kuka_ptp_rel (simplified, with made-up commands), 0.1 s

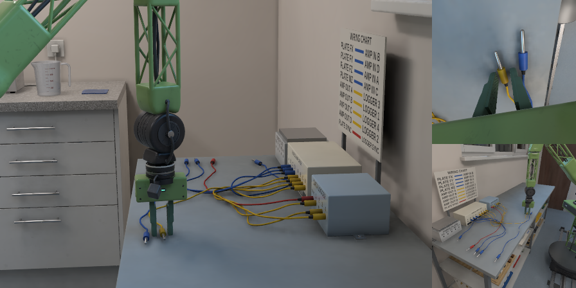R joints 4 42 139 2 0 112, 594 -37 -1, 0 0 -100, -88 47 0, 24. Torso joints 658. Base. Camera -197 -1272 538, 59 77 -22, 79 -61 -1

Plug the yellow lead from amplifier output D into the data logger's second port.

PTP_REL {A1 -0.03, A2 -0.05, A3 0.01, A4 0.23, A5 0.02, A6 -0.72}
GRIP(0.4)
